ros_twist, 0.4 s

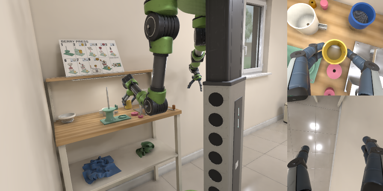R 424 -768 975, 16 14 -98, 99 -7 15, 126, tips 0 -75 146, 12 74 147, -12 74 147. L 594 15 974, 56 -5 -83, -9 -100 0, 45, tips 0 31 145, 12 -31 146, -12 -32 146. Base. Camera -379 835 1255, 69 -70 -18, -72 -69 -7

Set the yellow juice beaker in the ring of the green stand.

right_twist: {linear: {x: 0.000, y: 0.000, z: 0.000}, angular: {x: 0.00, y: 0.00, z: 0.00}}
right_gripper: {position: 0.126}
right_thumb: {thumb_x: 0.000, thumb_y: 0.000, thumb_z: 0.000}
right_index: {index_x: 0.000, index_y: 0.000, index_z: 0.000}
right_middle: {middle_x: 0.000, middle_y: 0.000, middle_z: 0.000}
left_twist: {linear: {x: -0.027, y: 0.056, z: 0.003}, angular: {x: 0.01, y: 0.00, z: 0.67}}
left_gripper: {position: 0.031}
left_thumb: {thumb_x: 0.000, thumb_y: 0.000, thumb_z: 0.000}
left_index: {index_x: 0.000, index_y: 0.000, index_z: 0.000}
left_middle: {middle_x: 0.000, middle_y: 0.000, middle_z: 0.000}
cmd_vel: {linear: {x: 0.000, y: 0.000}, angular: {z: 0.000}}
